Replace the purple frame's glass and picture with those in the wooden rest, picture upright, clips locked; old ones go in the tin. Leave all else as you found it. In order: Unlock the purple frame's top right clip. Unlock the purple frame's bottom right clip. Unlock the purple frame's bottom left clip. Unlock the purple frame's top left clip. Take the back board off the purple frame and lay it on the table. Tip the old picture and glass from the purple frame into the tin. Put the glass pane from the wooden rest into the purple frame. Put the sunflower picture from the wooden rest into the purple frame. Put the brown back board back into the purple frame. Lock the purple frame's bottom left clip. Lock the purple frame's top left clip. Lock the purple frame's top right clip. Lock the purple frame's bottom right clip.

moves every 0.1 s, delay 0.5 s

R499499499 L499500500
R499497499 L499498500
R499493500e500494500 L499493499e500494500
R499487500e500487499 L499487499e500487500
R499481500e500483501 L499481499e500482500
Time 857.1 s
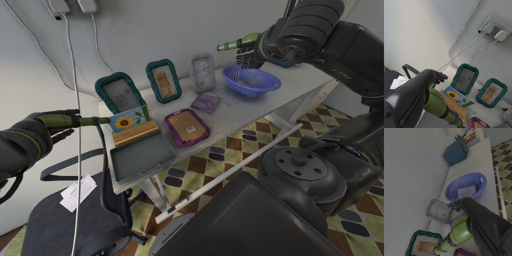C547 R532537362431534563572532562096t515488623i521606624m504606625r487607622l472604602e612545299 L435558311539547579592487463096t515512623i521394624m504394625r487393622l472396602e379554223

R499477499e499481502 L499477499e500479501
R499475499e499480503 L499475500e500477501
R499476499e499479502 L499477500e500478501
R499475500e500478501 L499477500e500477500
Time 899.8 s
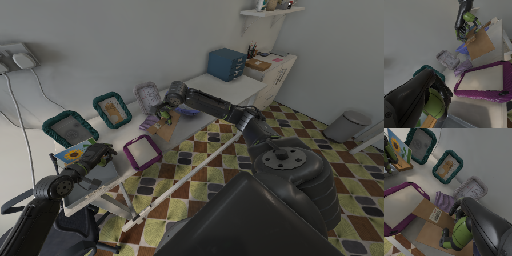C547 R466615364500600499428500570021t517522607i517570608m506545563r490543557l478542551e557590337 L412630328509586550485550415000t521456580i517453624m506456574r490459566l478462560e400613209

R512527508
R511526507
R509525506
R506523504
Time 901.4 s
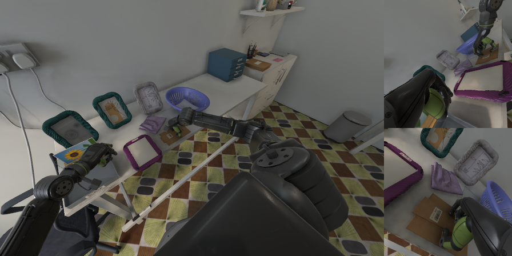C547 R475647372499600500435500576021t517522607i517570608m506545563r490543557l478542551e565599329 L412630328509586550485550415000t521456580i517453624m506456574r490459566l478462560e401613209

R500479497501501500500t498489508i498515511m500499505r500499504l500498503e501492505 L483490479504504498500
R497475490504500503500t499485515i498524518m500500506l500499503e506493503 L483491480504504498500
R494478479508500507500t498475515i499526514m500500506l501498505 L482491480505504499500
R490483463515500512500t500479508m500500505r500498504l500500503 L483491480505504499500
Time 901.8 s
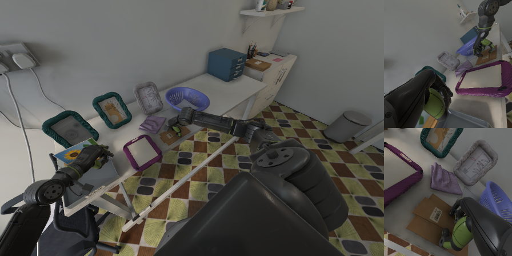C547 R475646372499600500435500576021t517522607i517570608m506545563r490543557l478542551e565598330 L408628323511584552482554418000t521456580i517453624m506456574r490459566l478462560e396610202

R486487449522500517500t501485501i501508499m500499504l501498503 L483490480504504498500
R484489444523500519500t501494499m500499504r500499503l501499503 L484491480504504498500
R483490444523500519500r500500502 L484491481504504499500
R484491447522500518500r500500502 L486493485503504499500
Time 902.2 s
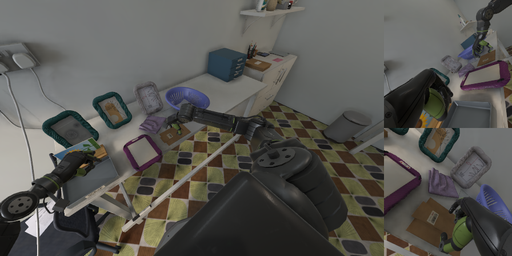C547 R474638369496600504436495576047t515507619i515593624m506545568r490541560l478541554e568596330 L400624314516581557478559422000t521456580i517453624m506456574r490459566l478462560e394607194

R485492448522500518500l500500501 L489494488503503499500
R485493449522500518500e494533453 L494496492
R485494449522500518500e490528456 L498497496
R487494457518499515500r500501500
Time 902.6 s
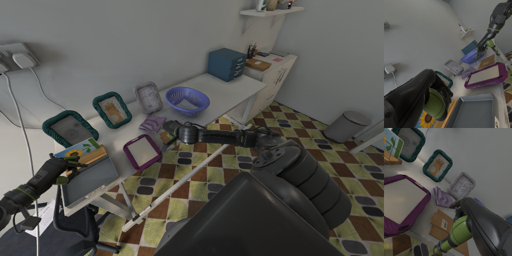C547 R467632350472590533442457569072t516488623i516605624m506544573r490540564l479539558e572609318 L393620306522576561475565428000t521456580i517453624m506456574r490459566l478462560e395607188

R490496468513499510500
R494498482508499506500 L501499500
hold
hold
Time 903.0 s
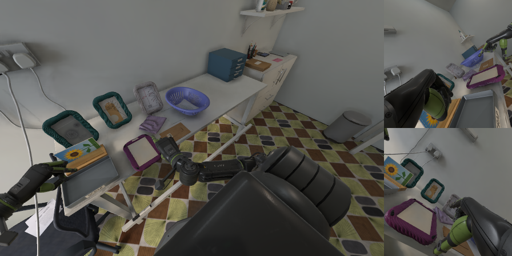C547 R460627329451565559459424550072t515488623i516606624m506544574r490540566l479539560e569623299 L389618302524574563474567431000t521456580i517453624m506456574r490459566l478462560e395608187

hold
hold
hold
Rm500500501
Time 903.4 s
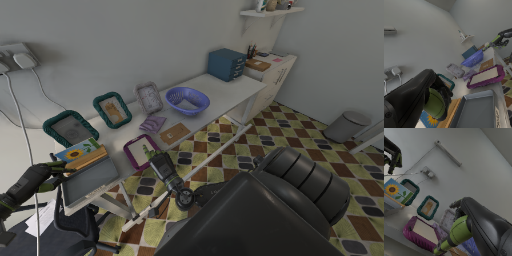C547 R456625318443547568470412536072t515488623i516606624m506544574r490540566l479539560e567627292 L389618302524574563474567431000t521456580i517453624m506456574r490459566l478462560e395607188

Ri502500500m499501512
Ri505500500m498509532
Ri507501500m499537546
Ri506501500m501559537
Rm502546518
Rm502527502
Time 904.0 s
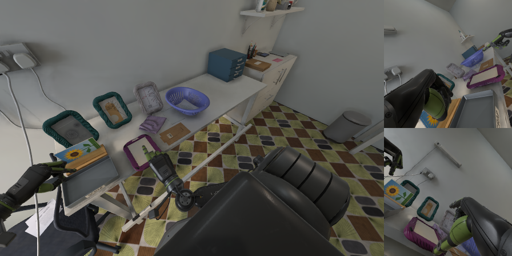C547 R456625318443547567470412536072t515488623i516606624m506544575r490540566l479539560e567627293 L389618302524574563474567431000t521456580i517453624m506456574r490459566l478462560e395607187

Rm500511499
Rm500507500
R501503499502500502500t500511501i500484501m500487500
R502510498505500505500m500487500
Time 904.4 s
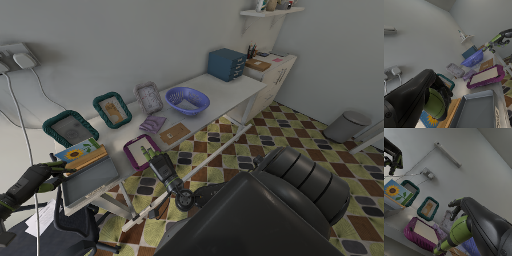C547 R456625318443547567470412536095t515488623i523606624m505588625r490540566l479539560e567627293 L389618302524574563474567431000t521456580i517453624m506456574r490459566l478462560e395607187

R502519496509500508500t500515501i500486501m500488500
R503526495513500511500t500512500i500488500m500488500
R503529495515500512500t500513500i500488500m500488500
R502530494515499513500t500513500i500489500m500488500
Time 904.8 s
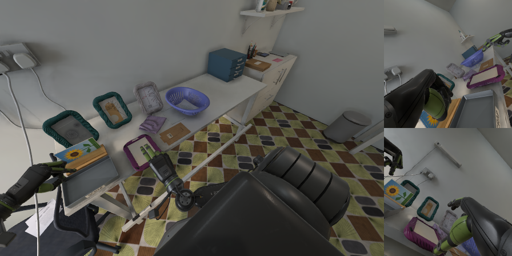C547 R456625318443546568470411535096t515488623i524606624m506606625r490540566l479539560e567627292 L389618302524574563474567431000t521456580i517453624m506456574r490459566l478462560e395607187

R501526496513499511500t500512500i500495500m500489500
R499518500509499507500t500509500i500495500m500495500
R497510503505500504500t500502500i500496500m500495500
R495504505503500502500t500502500m500498500
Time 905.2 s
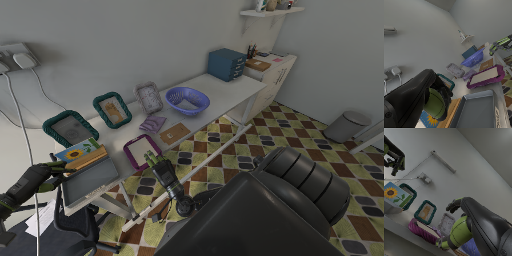C547 R456634317438528574482404521065t515506624i524585626m506587625r490540566l479539560e564628291 L389618302524574563474567431000t521456580i517453624m506456574r490459566l478462560e395607187

R495502507501500501500t500503500i500498500m500497500
R495500508t500502500m500499500
R494499508
R494499508
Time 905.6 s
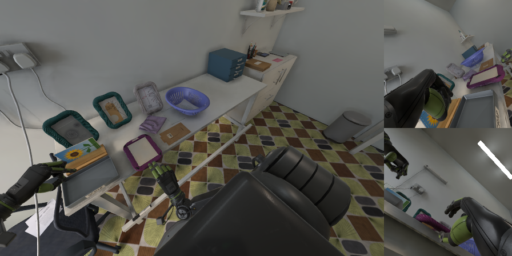C547 R456642315435507576495400505043t515518624i524577626m506575625r490540566l479539560e556631290 L389618302524574563474567431000t521456580i517453624m506456574r490459566l478462560e395607187

R496499506
R499499503
hold
hold
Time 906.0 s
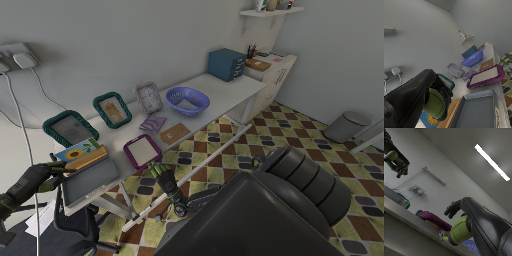C547 R453644319435503576498400503037t515521625i524573626m506572625r490540566l479539560e552631292 L389618302524574563474567431000t521456580i517453624m506456574r490459566l478462560e395607187

hold
Rt500505500i500495500m500495500
hold
Rt500505500i500494500m500495500
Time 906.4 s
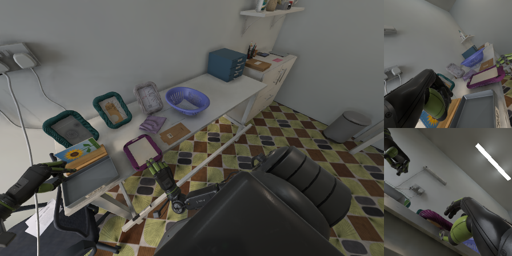C547 R451644321435504576498400503037t515521625i524573625m506572625r490540566l479539560e550631292 L389618302524574563474567431000t521456580i517453624m506456574r490459566l478462560e395607187

Rt500505500i500494500m500495500
Rt499505500i500494500m500495500
Rt499505500i500494500m500495500
Rt500505500i500494500m500495500
Rt500499500i500494500m500495500
Ri500498500m500495500
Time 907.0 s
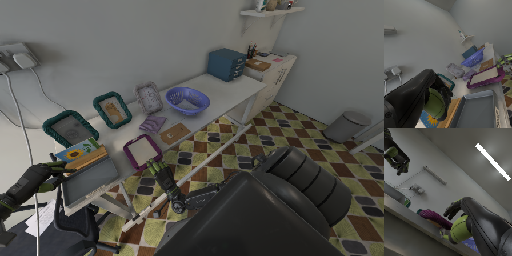C547 R451644321435504576497400503027t516526625i524567626m506567625r490540566l479539560e551631292 L389618302524574563474567431000t521456580i517453624m506456574r490459566l478462560e395607187

Rt500503499i500498499m500499499
Rt501515496i499493497m500495497r500500499l500500499
Rt502525492i498488496m499491495r500500497l501500497
Rt503530488i497484494m499487493
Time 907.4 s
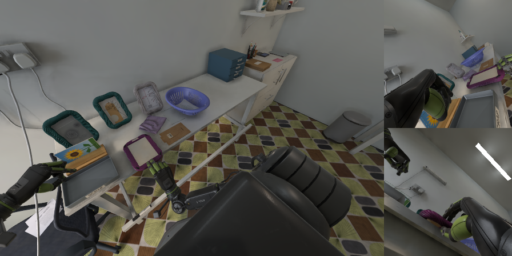C547 R452644321435504576497400503016t515530625i524560626m506561626r490540566l479539560e551631292 L389618302524574563474567431000t521456580i517453624m506456574r490459566l478462560e395607187

Rt503529489r500500497l501501497
Rt503528489r500500497l501500497
Rl500500498
Rr500500497l500500498
hold
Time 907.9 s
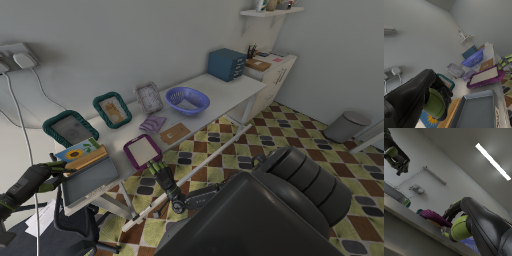C547 R452644321435504576497400503013t515531624i524559626m506559625r490540564l479539558e551631292 L389618302524574563474567431000t521456580i517453624m506456574r490459566l478462560e395607187

Rr500501497l500501498
hold
hold
Rr500501498l500501498
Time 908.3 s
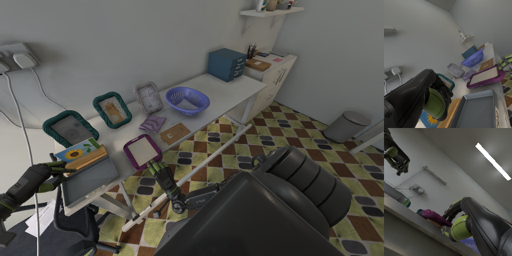C547 R452644321435504576497400503012t515532624i525559626m506559625r490540560l479540554e551631292 L389618302524574563474567431000t521456580i517453624m506456574r490459566l478462560e395607187

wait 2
R501496500m499488495r499502499
R501492500
R501487500
R501483500
R501480500500500500500
R500478501499499499500m500486492
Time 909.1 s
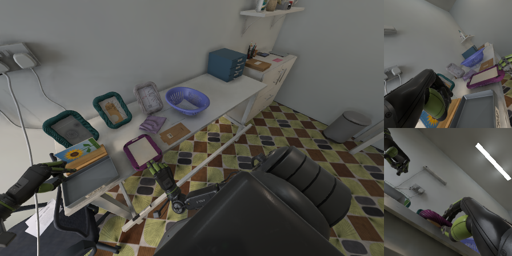C547 R451644321435504576497400503012t515532624i525558626m506559625r490542556l478541551e551631292 L389618302524574563474567431000t521456580i517453624m506456574r490459566l478462560e395607187

R499475503496499497500 L503498501503500499500
R497472505493498494500 L504497501506500498500
R495467509489497489500 L504497501506500498500
R494463511486496486500 L504496502506500498500
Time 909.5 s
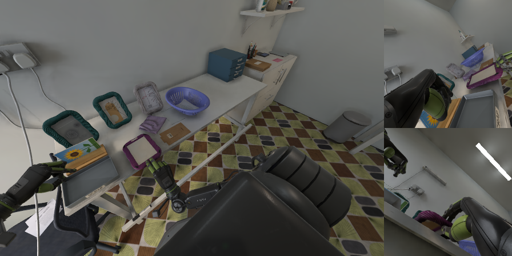C547 R451638321435504576497400503012t514532624i525558626m506560626r490543556l478541551e554630294 L389618302524574563474567431000t521456580i517453624m506456574r490459566l478462560e395607187

R493462510486495486500 L504496502506500498500
R493464509486495486500t506527489i496484493m498486493 L504497501506500498500
R493465510487495487500 L503497501506500498500
R492466510488494487500 L503498501505500498500e506505502
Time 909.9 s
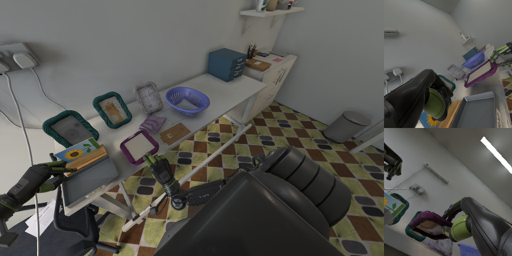C547 R450628322434516573489401512012t514532624i525558626m507560625r490543556l478541551e560627296 L389617302526570567475571435000t521456580i517453624m506456574r490459566l478462560e398610188

R491468511488492486500 L503497502506500498500
R491470511488490485500 L504496502506500498500
R491473510489487485500 L504497502506500498500
R490475509490485486500 L504497501507500497500
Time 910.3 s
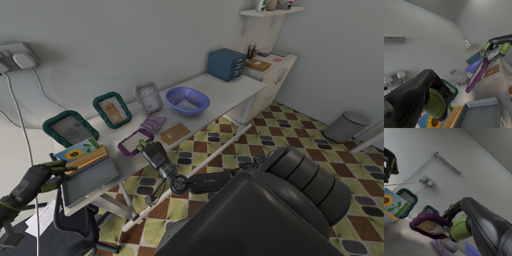C547 R447613327436545562467411531012t514532624i524558626m506559625r490543556l478541551e561625301 L391616303528563572477578441000t521456580i517453624m506456574r490459566l478462560e401614189

R490478508491484487500 L504497500506500498500
R491481508493482487500 L503497500503500499500
R490483508494480488500
R489487506495479490500
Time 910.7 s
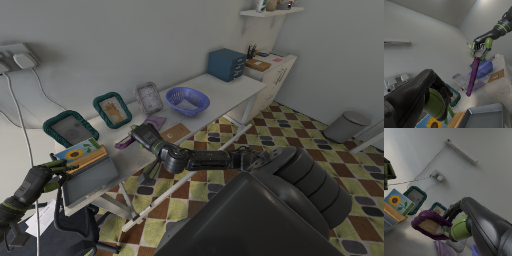C547 R443603330441565547447424539012t515532624i524559626m505559625r490543556l478541551e555618315 L392615304530557577479582447000t521456580i517453624m506456574r490459566l478462560e404616190

R489490503496478492500
R488491501497478494500
R487493499497478495500
R486495497498477496500
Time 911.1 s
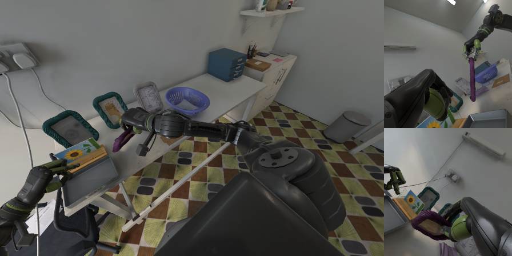C547 R438594334450583522421445528012t515532624i524559626m505559625r490543556l478541551e550595336 L393614305531550581482587454000t521456580i517453624m506456574r490459566l478462560e407619191

R485496495499476498500
R485498493499476499500
R485498492500476499500
R486498491500476500500t503528489m501488494
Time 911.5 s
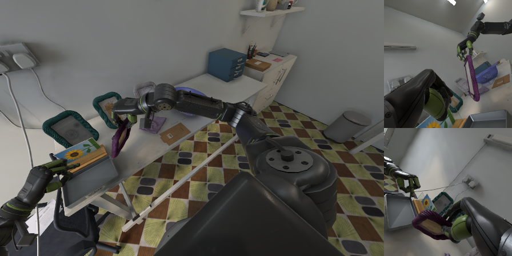C547 R433590334457590503410457503012t515532624i524558626m505559625r490543556l478541551e546583342 L393614305531550581482587454000t521456580i517453624m506456574r490459566l478462560e407619191

R488498491500478500500
R490498493500482500500
R492498495500487500500
R495498497500492500500
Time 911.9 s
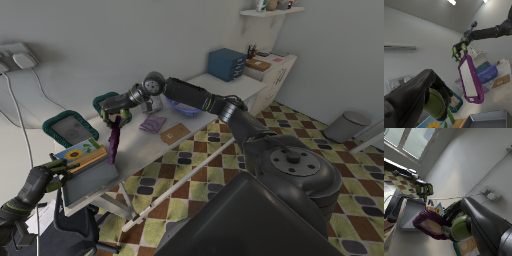C547 R427589332463592487413461472012t515532624i524558626m505559625r490543556l478541551e534581342 L393614305531550581482587454000t521456580i517453624m506456574r490459566l478462560e407619191

R498498498500495500500
hold
hold
hold
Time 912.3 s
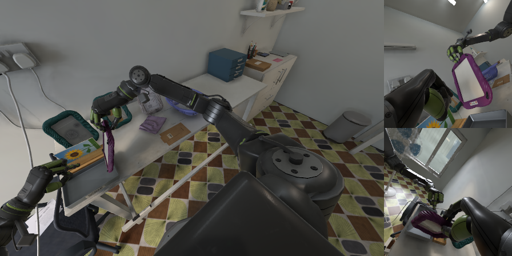C547 R422589329469592477425461447012t514532624i524558625m508559625r490543556l478541551e521580340 L393614305531550581482587454000t521456580i517453624m506456574r490459566l478462560e408619191

hold
hold
hold
Rt505528489
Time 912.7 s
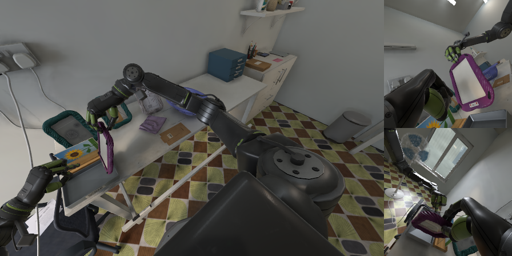C547 R421589328470592475428461442012t514532624i524558625m508559625r490543556l478541551e519579340 L393614305531550581482587454000t521456580i517453624m506456574r490459566l478462560e408619191

hold
hold
hold
R499499496502500499500 L503499499500499500500
R495499493504501497500 L504499498
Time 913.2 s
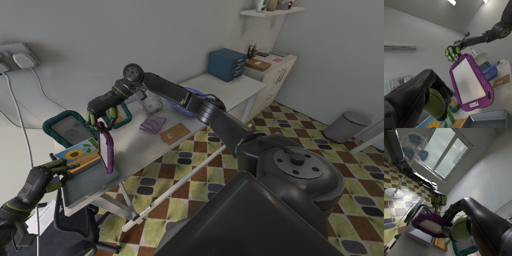C547 R421589328470592475428462442012t514532624i524558625m508559625r490543556l478541551e519579340 L393614305531550581482587454000t521456580i517453624m506456574r490459566l478462560e408619191

R490498488507502494500 L503499498500499500500
R486499484509502491500
R483498483510502490500
R481498482510501489500
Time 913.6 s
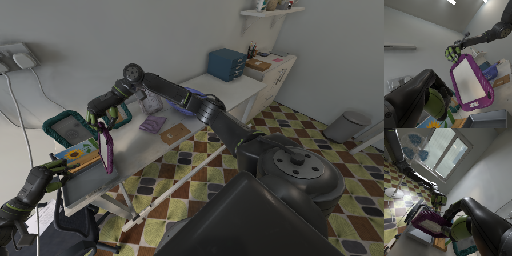C547 R420589328471593476427463442012t515532624i524558625m508559625r490543556l478541551e518579340 L394614305531550581482587454000t521456580i517453624m506456574r490459566l478462560e408619191

R481497483509500489500
R481497482509500489500
R481497482509500489500
R482498483509500490500
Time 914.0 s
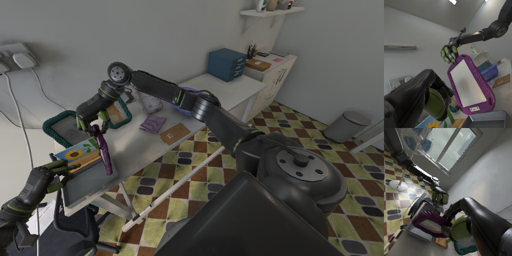C547 R415590322482598489422479441012t515532624i524558625m508559625r490543556l478541551e510573339 L394614304530550581483587453000t521456580i517453624m506456574r490459566l478462560e408620190

R483500483509500490500
R484501484509500491500e470477474 Le499500501
R488501488507500493500e477478478
R493499492505500495500e483485482 L501499499
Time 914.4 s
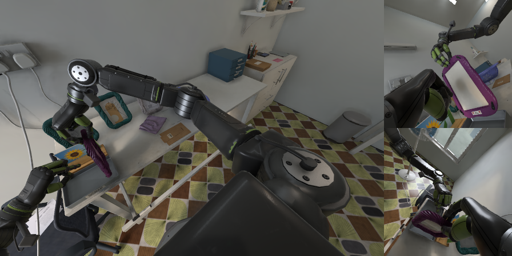C547 R406589315500600502421501439012t515532624i524558625m508559625r490543556l478541551e496563332 L394614304530550581483587453000t521456580i517453624m506456574r490459566l478462560e409620190

R498499496e490492490 L500502498
Re497496497 L497506496
R503498501 L493510493499500501500
R503498501t506528489i497485494e501494501 L491514491
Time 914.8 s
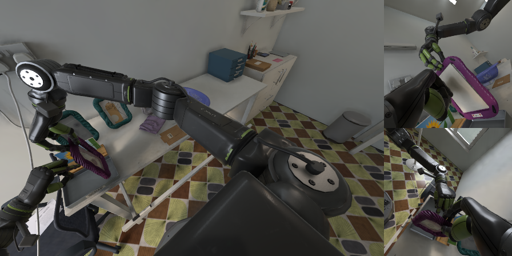C547 R400590310514598515422520441012t515532624i524558625m508559625r490543556l478541551e484554322 L394614305530550581483587453000t521456580i517453624m506456574r490459566l478462560e409620190

Re500493500 L490515490498500501500
R502498500 L490516491497500501500
Re499497499 L490517491497500501500
R503499501 L491516492496500502500
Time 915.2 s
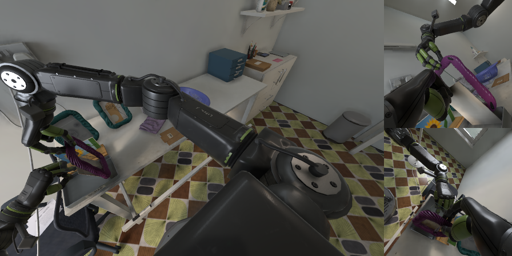C547 R399590309516597517422523441012t515532624i524558625m508559625r490543556l478541551e482551320 L392617303530550581483586453000t521456580i517453624m506456574r490459566l478462560e409620190

R503498501 L493516493495500502500
L494515494494500502500
L494515494493500502500
L494514495493500503500
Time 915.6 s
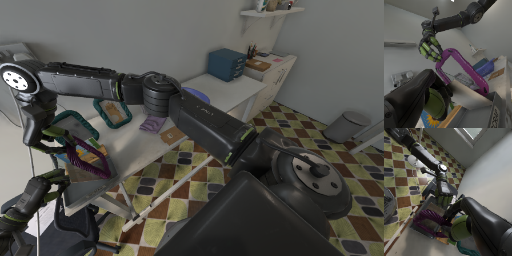C547 R399590309516597517422523441012t516532624i524558626m508558625r490543556l478541551e483549321 L387625299530553579482585450000t521456580i517453624m506456574r490459566l478462560e409620189

L494511495493500503500e492492497
L494508494494500503500i500498501e492491497
L493504493496500502500
L492501492496500501500
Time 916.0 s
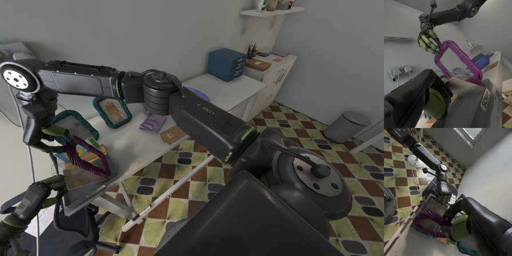C547 R399590310516597517422523441012t516532624i524558626m508558625r490543556l478541551e483549321 L384632296528560575479580443000t521456580i517453624m506456574r490459566l478462560e407618188

L491499492497500501500
L491499491497500502500
L492497492i500501500
L493494493498500501500
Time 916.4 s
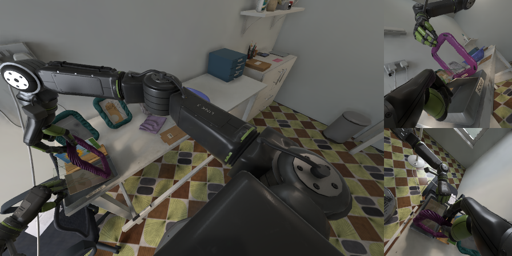C547 R399590310516597517422523441012t516532624i524558626m508558625r490543556l478541551e483549321 L380637293526567569476574437000t521456580i518452625m506456574r490459566l478462560e404616187

L495489495498500501500
L496485496498500501500
L498485497
L499487498
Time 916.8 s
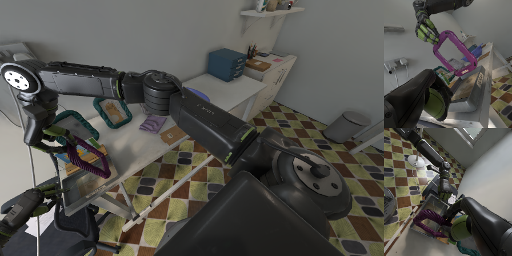C547 R400590310516597517422523441012t516532624i524558626m508558625r490543556l478541551e483549321 L376637289524571566475571434000t521456580i517451625m506456574r490459566l478462560e402613185

L500492499
Rt503528489
hold
hold
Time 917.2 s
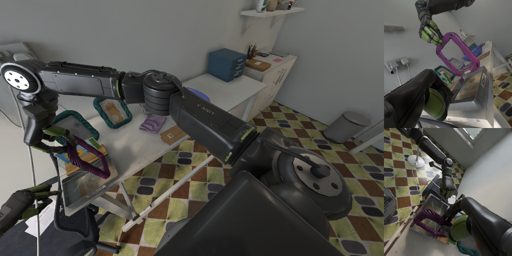C547 R400590310516597517422523441012t516532624i524558626m508558625r490543556l478541551e483549321 L374632287524573564475569432000t521456580i518453624m506456574r490459566l478462560e400611183

hold
R503498500
hold
R503498500
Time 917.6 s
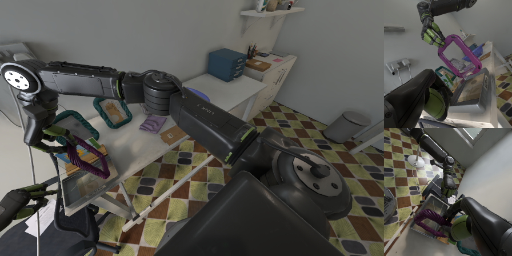C547 R400590310516597517422523441012t516532624i524558626m508558625r490543556l478541551e483549321 L373631287524573564475569432000t521456580i518453624m506456574r490459566l478462560e399610183

hold
R502499500
hold
R502499500 L502499500499500500500
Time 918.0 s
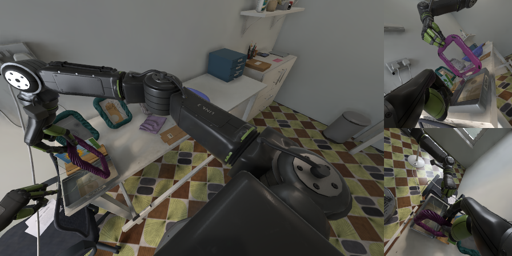C547 R400590310516597517422523441012t516532624i524558626m508558625r490543556l478541551e484549322 L373631287524573565475569432000t521456580i518453624m506456574r490459566l478462560e400610183

R504498501 L504501501
R506498502 L505502502498500501500
R506498502 L506504502498500501500
R506498501 L506504502498500501500
R506498502 L507505502498500501500
